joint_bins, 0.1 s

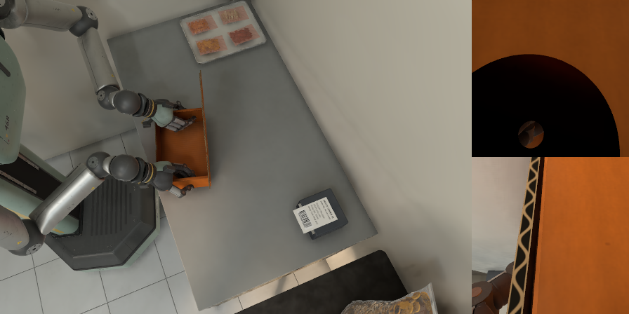R joints -7 7 -38 116 55 -59 -116, 505 -111 807, 68 -2 -73, -7 99 -10, 4, tips 0 -15 143, 23 10 146, 0 7 146, -23 5 145. L joints 26 35 -80 114 52 -73 -55, 516 122 800, 70 4 -71, -7 100 -1, 4, tips 0 20 144, 23 -2 144, 0 -2 146, -23 -4 145. Torso joints 748. Base. Camera 617 -490 1929, 4 37 -93, 99 -11 0

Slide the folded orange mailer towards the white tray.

129 127 127 127 130 128 126 0 128 128 128 128 128 128 128 128 128 128 128 128 125 129 132 128 124 129 130 0 128 128 128 128 128 128 128 128 128 128 128 128 128 128 127 128
